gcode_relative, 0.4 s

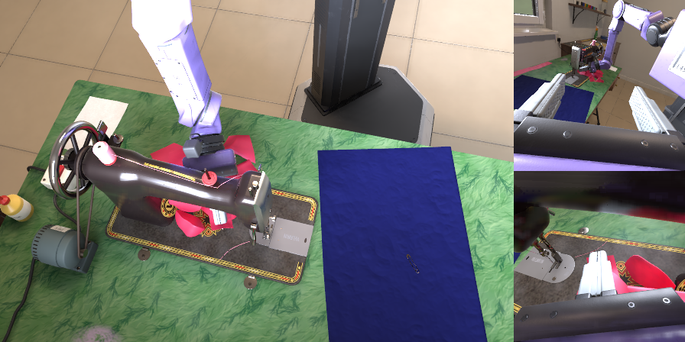R 298 -613 41, 85 -31 -43, -35 -94 0, 0. L 464 35 330, -39 -92 -7, -92 39 2, 94. Camera 604 -628 839, -40 14 -91, 49 87 -9

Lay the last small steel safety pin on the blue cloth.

T1 G91 G1 X8.9 Y-3.9 Z12.0 A-0.4 B-1.7 C0.0 S1.0
